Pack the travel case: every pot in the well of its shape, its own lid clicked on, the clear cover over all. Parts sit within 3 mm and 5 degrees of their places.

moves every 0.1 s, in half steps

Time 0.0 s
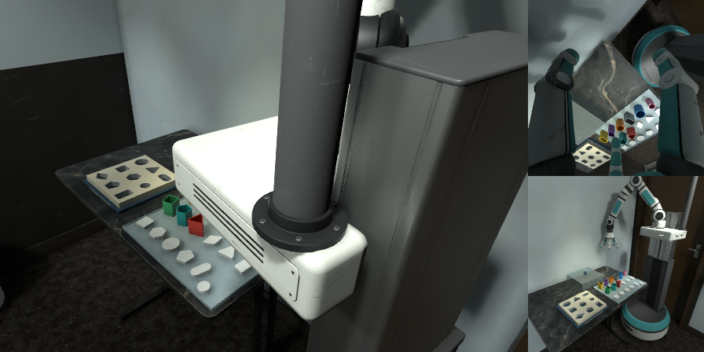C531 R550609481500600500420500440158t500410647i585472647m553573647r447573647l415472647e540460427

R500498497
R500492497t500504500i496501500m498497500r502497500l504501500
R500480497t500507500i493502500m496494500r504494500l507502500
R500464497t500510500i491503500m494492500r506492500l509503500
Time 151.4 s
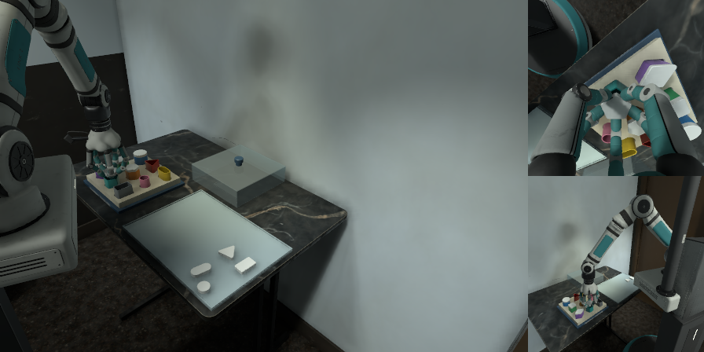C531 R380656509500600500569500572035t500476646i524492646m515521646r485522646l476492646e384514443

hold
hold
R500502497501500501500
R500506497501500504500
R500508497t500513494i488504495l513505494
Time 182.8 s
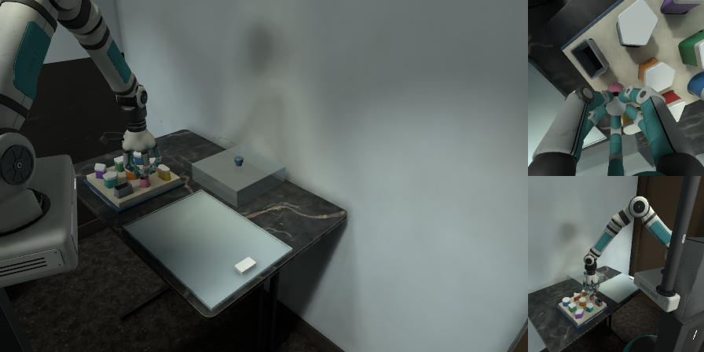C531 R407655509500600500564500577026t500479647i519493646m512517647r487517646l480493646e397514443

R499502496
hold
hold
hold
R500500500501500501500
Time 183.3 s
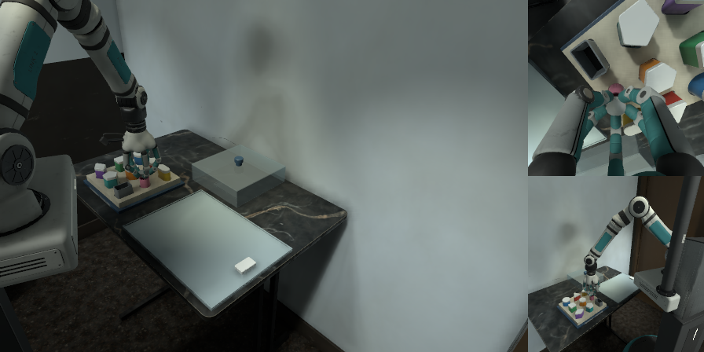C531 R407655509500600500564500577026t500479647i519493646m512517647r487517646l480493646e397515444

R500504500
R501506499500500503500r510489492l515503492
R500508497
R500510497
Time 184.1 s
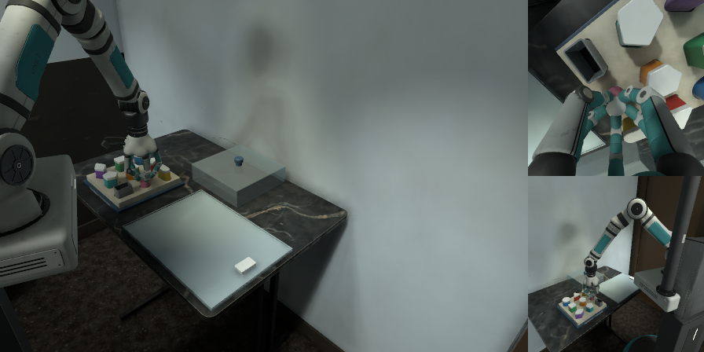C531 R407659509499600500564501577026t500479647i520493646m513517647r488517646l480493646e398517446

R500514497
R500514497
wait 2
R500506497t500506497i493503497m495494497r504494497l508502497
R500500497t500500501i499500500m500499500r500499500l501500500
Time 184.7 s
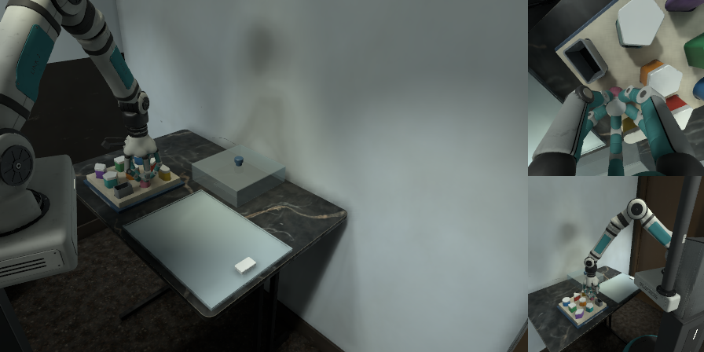C531 R407659509499600500564501577027t500479647i520493646m513517647r488517646l480493646e398517446

R500498497t500499500i501500500m500501500r500501500l499500500
hold
Rt500499499i501500499m500500499r500501499l500500499
R500496497m501501499l499500499
R500478497t500496500i503499500m502503500r498503500l497499500
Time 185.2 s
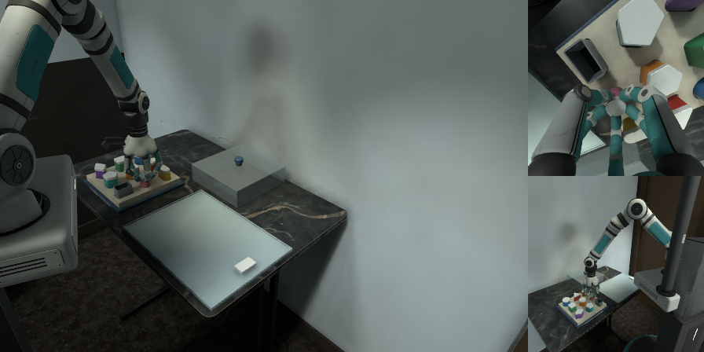C531 R407659509499600500564501577030t500477647i522492646m514519646r487519645l478493646e398517446

R501456496500500497500t500497500i503499500m502503500l497498500
R514450483500498497500l498499500
R529460467t500499500i502500500l498499500
R552476447500496500500t500495500i505499501m503504500r497504501l495499501
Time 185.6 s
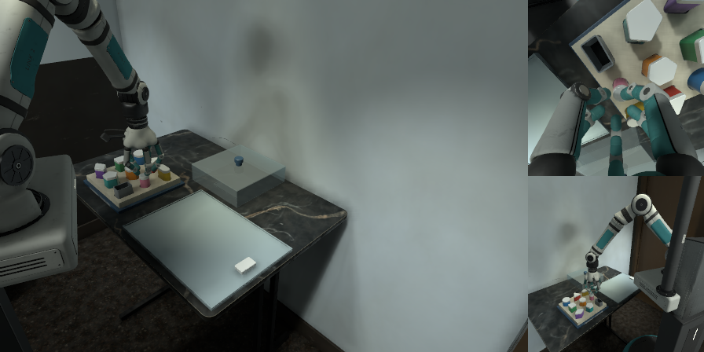C531 R411651506500600500563500578037t500474647i524491646m516521646r485521646l475491646e399511439

R567490431t500492500i508498501m504506500r495507501l492498501
R576498423500496500500t500490500i510497500m506508500r493509500l490497500
R577504421499494499500t500492500i509497500m505508500r494507500l492497500
R578506420499494499500t500495500
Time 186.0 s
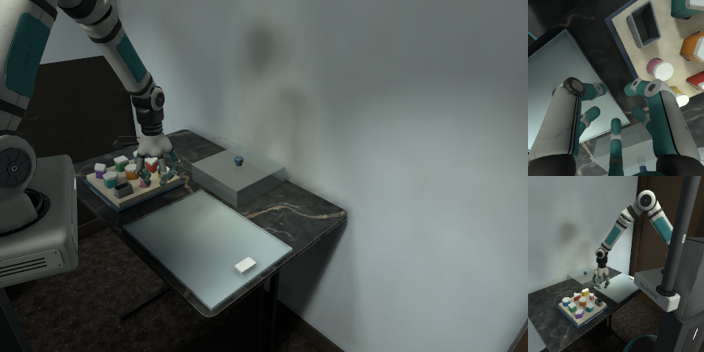C531 R426650491500600500560500580057t500463647i534489647m521529646r479529646l466489646e406506432

R578506420500496500500m502503500
R578506420500496500500
R578506420499494499500l499500500
R577506421
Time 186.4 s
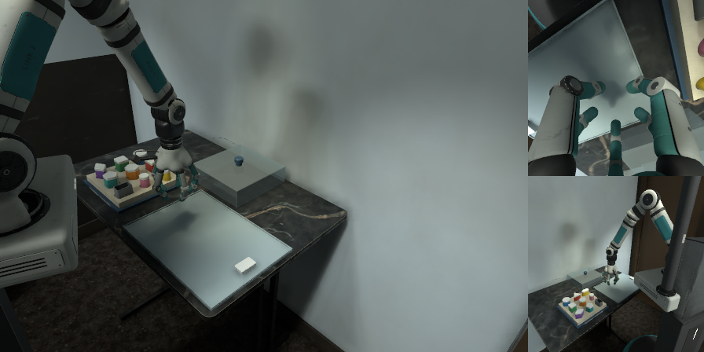C531 R443652474499600500557500582062t500461647i537488647m523532646r477531646l463488646e414504425

R576506420500496497500
R577506421500494497500
R578506420499494499500
R578506420499496499500
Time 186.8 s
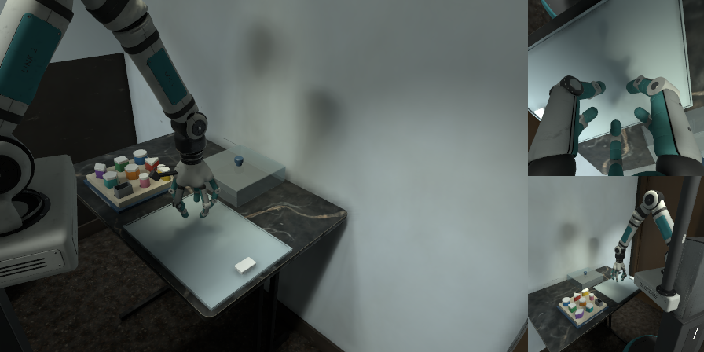C531 R460653457500600500554500584062t500461647i537488647m523532646r477531646l463488646e423504418

R577506421500496500500
R577506421500494500500
R577506421499494499500
R577508421499496499500
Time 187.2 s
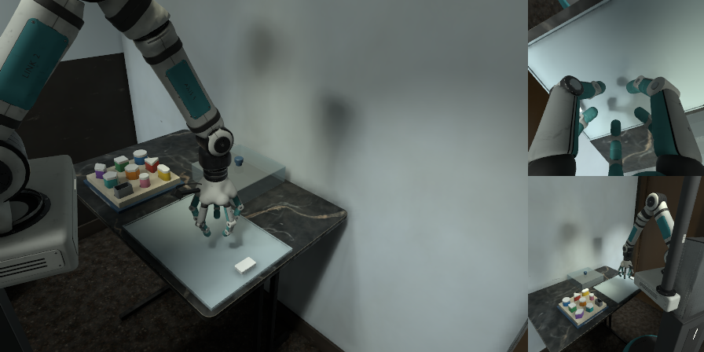C531 R477655441499600501551500586062t500461647i537488647m523532646r477531646l463488646e432506410

R574510424499496499500
R566514433499496499500
R555520444
R538526461499498499500
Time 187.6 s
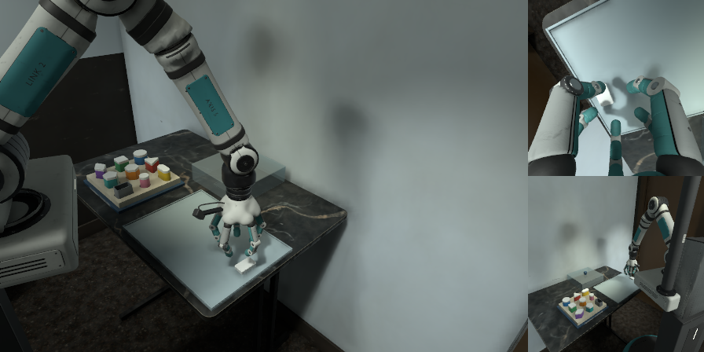C531 R491658427499600500548500587062t500461647i537488647m523532646r477531646l463488646e441510404

R521532476
R508526489500498497500
R501518496
R499508499
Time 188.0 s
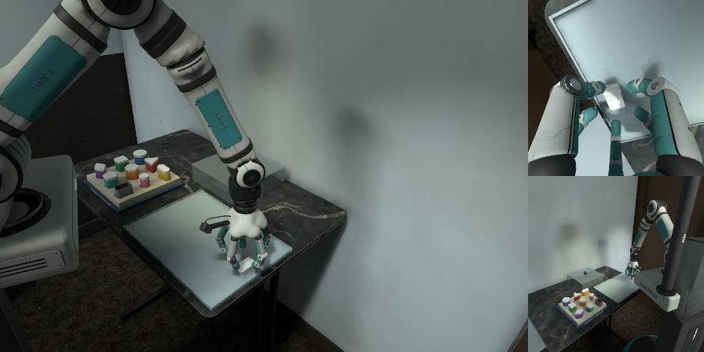C531 R494664424500600500547500588062t500461647i537488647m523532646r477531646l463488646e445514404

R499502499500500500500
hold
hold
R500508500
R500516500500502500500
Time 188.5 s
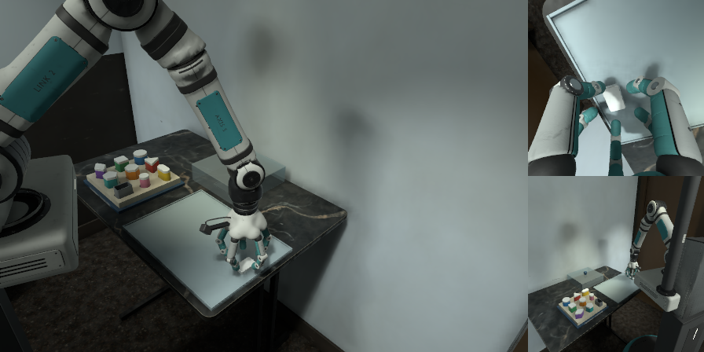C531 R494665424500600500547500588062t500461647i537488647m523532646r477531646l463488646e446515405

R500524500
R499526499t500502500i498501500m499499500r501499500l501501500
R499522499t500505500i495502500m497496500r503496500l504502500
R499512499t500505500
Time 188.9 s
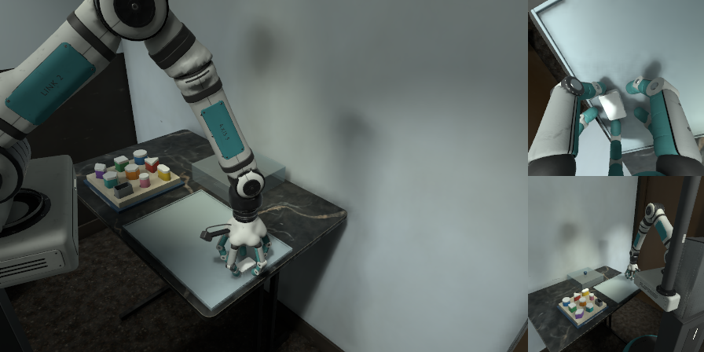C531 R494671424500600500548500588059t500463647i535488647m522531646r478530646l464489646e449518406

R499504499t500505500i495502500m497496500r503496500l505501500
Rt500505500i495502500m497496500r503496500l504501500
Rt500501500i495502500m497496500r501500500l504501500
Ri495502500m497496500l504501500
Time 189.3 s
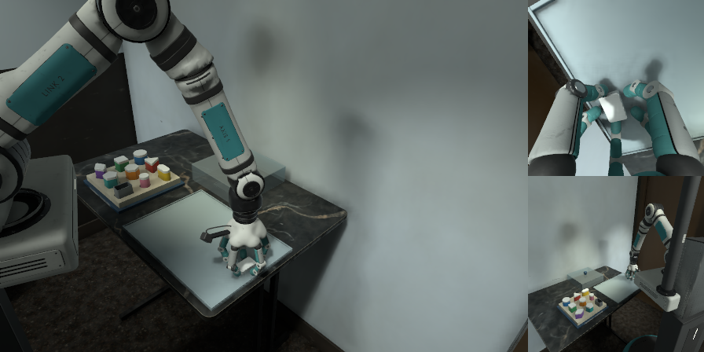C531 R494671424500600500548500588050t500467647i529491647m519526646r480528647l469490646e450519406

Rt500499499i495501499m497496500r500500499l504501500
Ri495501499m497496500l504501500
Ri495501500m497496500l504501500
Rm497496500l504501500
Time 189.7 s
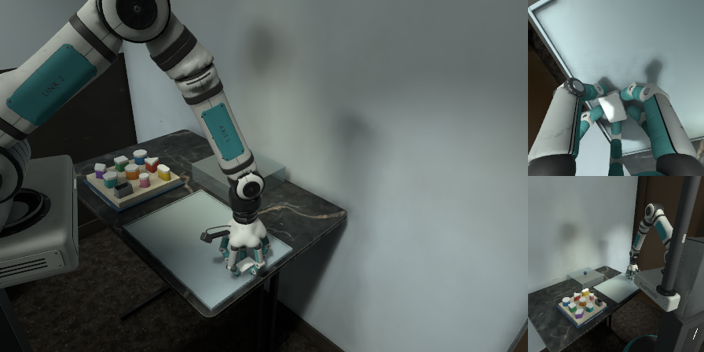C531 R494671424500600500548500588048t500466646i524492646m515521647r480528646l474491646e450519406

Ri496501500m497496500r499500500l504502500
Ri495502500m497496500l505502500
Ri499501499m499499499l501501499
Rt500504499i494502497m496494497r504495499l507502497
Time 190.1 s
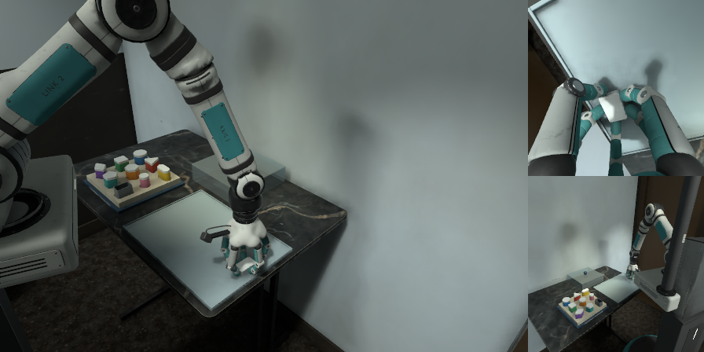C531 R494671424500600500548500588046t500466646i521493647m513519647r479529646l475492647e450519406

Rt500509497i488504494m493490494r508490496l512504494
R499496499t500511496i485505492m491487492r509487494l516505492
R496478501
R489460506i487503493m491490493
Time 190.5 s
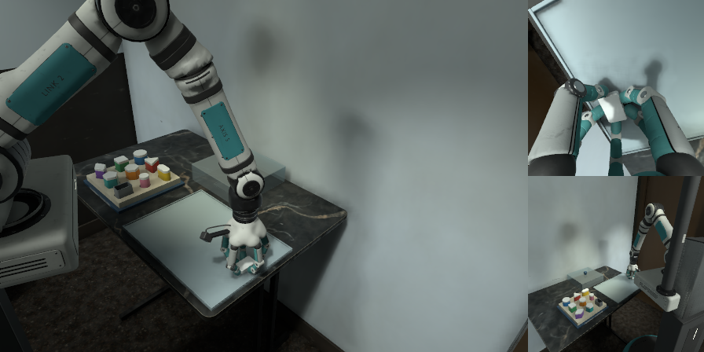C531 R494670424500600500548500588041t500468646i519494646m513516646r481527646l476492646e449518406

R469454520
R445460536
R427470549500498500500
R417478559
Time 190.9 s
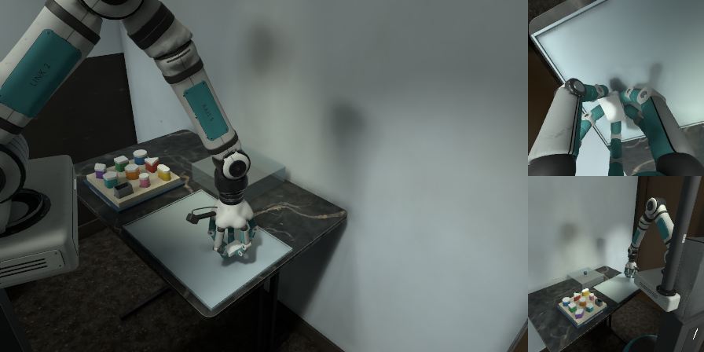C531 R484662431500600500548500588041t500468646i519494646m512516646r481527646l476492646e439510408

R412482562
R410484560
R412484559
R413486560501498501500
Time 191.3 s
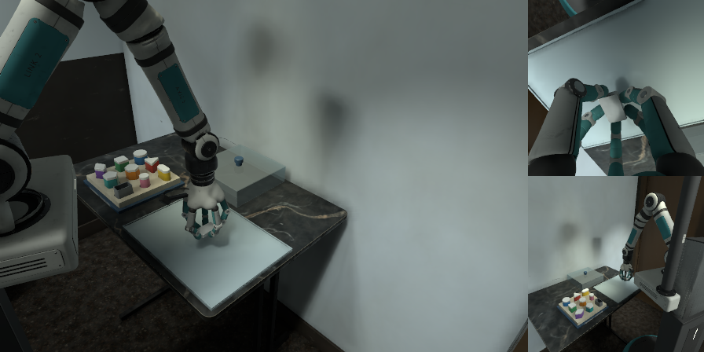C531 R465658445501600500547500588041t500468646i519494646m512516646r481527646l476492646e428505415

R413486560
R412484562
R412484562i488502493m491491494r507488495
R412486562
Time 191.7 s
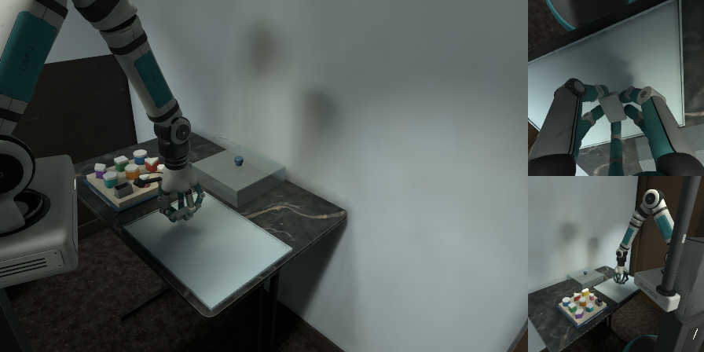C531 R446655458501600500547500588041t500468646i519494646m512516646r481527646l476492646e417503420

R413486560501498501500
R413486560
R413484563
R413484563
